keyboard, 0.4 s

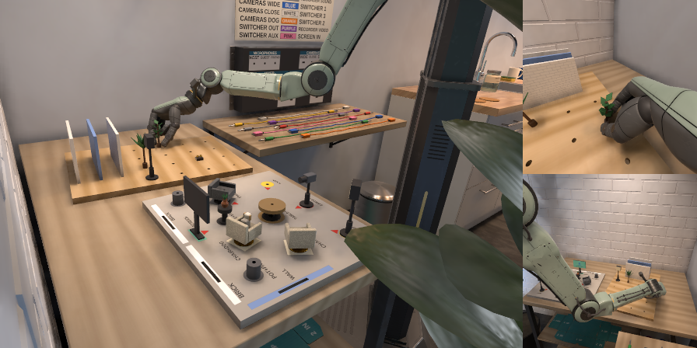R -306 361 1059, -15 82 -55, -96 0 26, 5, tips 20 39 148, 21 73 150, 8 53 90, -13 48 79. Base. Camera 397, 2 40 92, 100 -5 0

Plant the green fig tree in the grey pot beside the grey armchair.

> x5 thumb 0 4 0 index 1 -5 0
